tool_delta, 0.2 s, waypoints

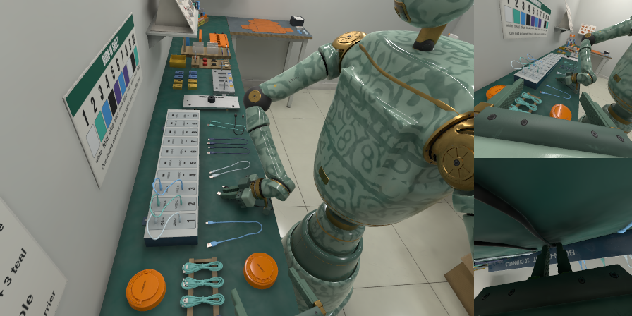R 20 703 598, -80 54 26, -31 0 -95, 14. L 96 490 199, -36 20 91, 93 1 37, 110. Base. Camera 717, 6 66 75, 100 -9 0

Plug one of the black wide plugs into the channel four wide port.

R491500494500500500486 L500500500 B500500500
